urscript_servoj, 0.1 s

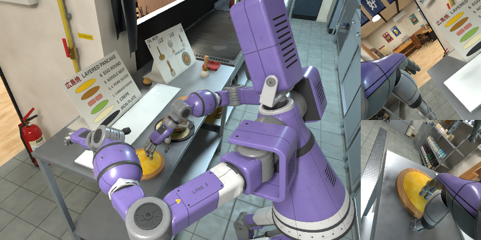R joints 86 26 -74 99 62 -53 -3, 490 71 23, 8 7 -99, 34 94 9, 63, tips 15 10 125, 21 88 125, 4 87 125, -13 85 122. L joints 103 73 -73 107 50 -49 46, 602 336 190, 34 0 -94, -94 0 -34, 96, tips 15 12 123, 21 -106 124, 4 -106 125, -13 -107 122. Torso joints 424. Base. Camera -31 699 824, 44 -67 -60, -83 -56 2
servoj([1.4987, 0.4520, -1.2941, 1.7310, 1.0817, -0.9248, -0.0451]) # right
rq_move(88) # right
set_thumb([0.015, 0.010, 0.125]) # right
set_index([0.021, 0.088, 0.125]) # right
set_middle([0.004, 0.087, 0.125]) # right
set_ring([-0.013, 0.085, 0.122]) # right
servoj([1.7911, 1.2813, -1.2788, 1.8685, 0.8755, -0.8481, 0.8009]) # left
rq_move(0) # left
set_thumb([0.015, 0.012, 0.123]) # left
set_index([0.021, -0.106, 0.124]) # left
set_middle([0.004, -0.106, 0.125]) # left
set_ring([-0.013, -0.107, 0.122]) # left
set_torso([0.424])
set_base([0.000, 0.000, 0.0000])

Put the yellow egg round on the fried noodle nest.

servoj([1.4927, 0.4633, -1.2926, 1.7376, 1.0847, -0.9203, -0.0502]) # right
rq_move(108) # right
set_thumb([0.015, 0.013, 0.125]) # right
set_index([0.021, 0.083, 0.125]) # right
set_middle([0.004, 0.083, 0.125]) # right
set_ring([-0.013, 0.081, 0.122]) # right
